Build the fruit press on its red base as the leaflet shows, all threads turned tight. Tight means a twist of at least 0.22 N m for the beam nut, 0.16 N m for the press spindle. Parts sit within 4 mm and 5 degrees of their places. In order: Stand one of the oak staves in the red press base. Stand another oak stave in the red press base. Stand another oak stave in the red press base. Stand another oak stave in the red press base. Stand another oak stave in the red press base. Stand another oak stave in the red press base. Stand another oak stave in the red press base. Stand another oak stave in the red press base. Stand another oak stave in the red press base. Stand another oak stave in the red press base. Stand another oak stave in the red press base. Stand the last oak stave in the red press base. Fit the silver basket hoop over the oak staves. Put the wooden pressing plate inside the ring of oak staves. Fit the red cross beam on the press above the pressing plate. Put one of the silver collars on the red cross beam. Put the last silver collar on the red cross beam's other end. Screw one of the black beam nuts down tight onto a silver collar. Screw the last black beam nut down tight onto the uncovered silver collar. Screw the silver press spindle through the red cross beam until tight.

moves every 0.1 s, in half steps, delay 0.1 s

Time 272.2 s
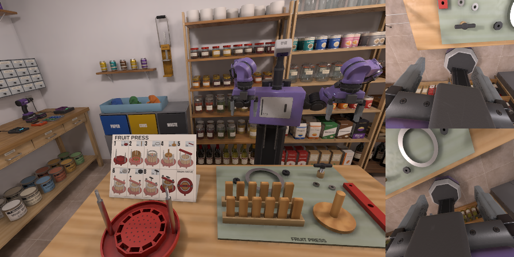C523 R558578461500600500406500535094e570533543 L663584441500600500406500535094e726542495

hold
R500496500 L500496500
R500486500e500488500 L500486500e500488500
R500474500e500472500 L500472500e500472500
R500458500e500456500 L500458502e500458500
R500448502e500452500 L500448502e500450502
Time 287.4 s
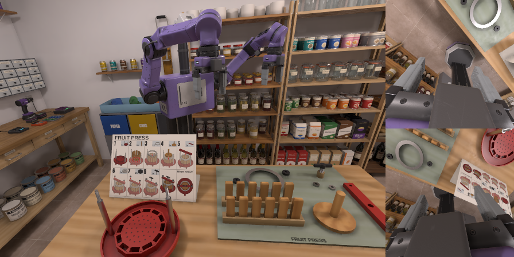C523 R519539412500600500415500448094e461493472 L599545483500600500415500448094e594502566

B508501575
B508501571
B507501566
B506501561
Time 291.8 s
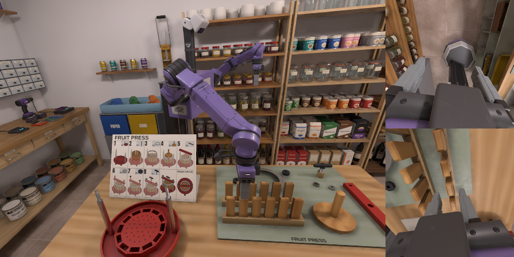C523 R537619374500600500489500401036e486519423 L607563571500600500471500404094e577532646

R502520500
R504538500500498500500
R502552500
R502548498
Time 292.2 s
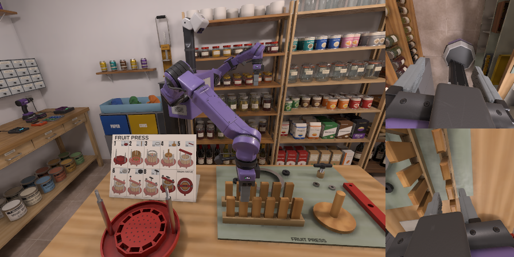C523 R538623374500600500489500401036e487521423 L607563571500600500471500404094e577532646

R500536500
R500518500
hold
hold
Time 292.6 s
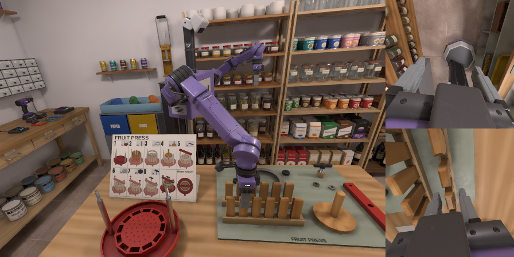C523 R538629374500600500489500401036e489525422 L607563571500600500471500404094e577532646

R500500500500500500464
hold
hold
hold
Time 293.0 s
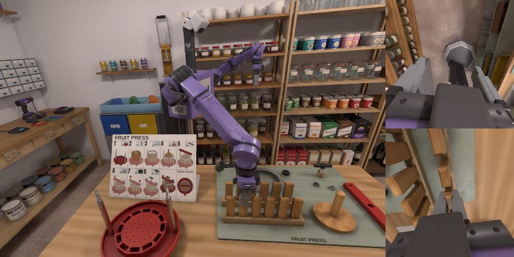C523 R538629374500600500489500401013e489525422 L607563571500600500471500404094e577532646

R500496500
R500470500
R500438500
R500406502
R498386502
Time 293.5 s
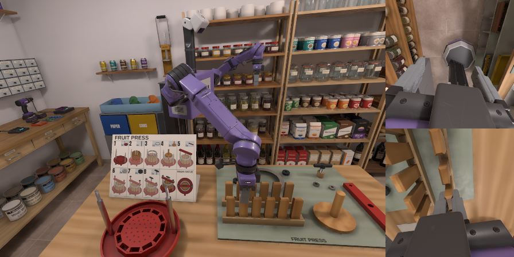C523 R538624373500600500489500401013e488522422 L607563571500600500471500404094e577532646

R498374500500498500500
R496372496e470458520
R486378486502498502500
R474384472502498502500 L500500500
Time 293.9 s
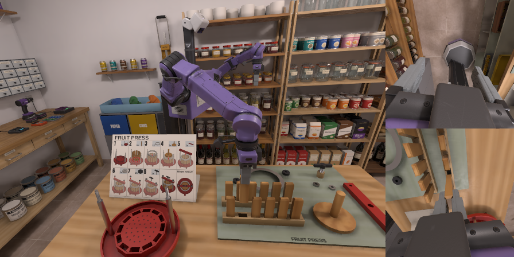C523 R537602373501600499490499400013e482512427 L607563571500600500471500404094e577532646

R454406450
R436432434500496500500
R414462428
R398480430
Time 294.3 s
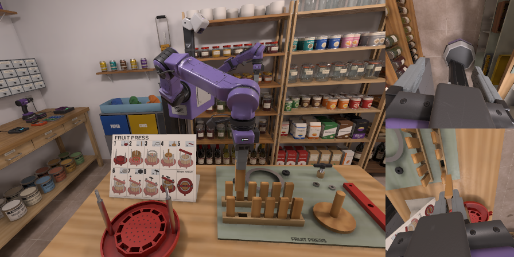C523 R530584366500600500492500400013e477510428 L607563572500600500471500404094e577532646

R388488442500498500500
R382490454
R380490466500498502500
R378490472500498502500e432514500
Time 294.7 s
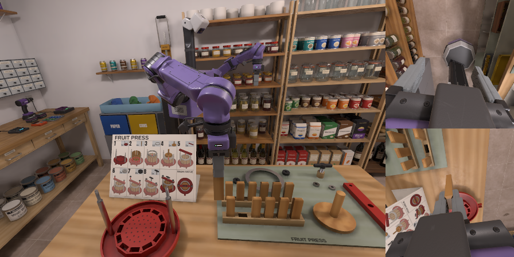C523 R510581354501600500493500400013e467513425 L607563571500600500471500404094e577532646

R376490476e434512504
R376490478500498502500e448504510
R376492482500498502500e470490516
R376490484e484484516
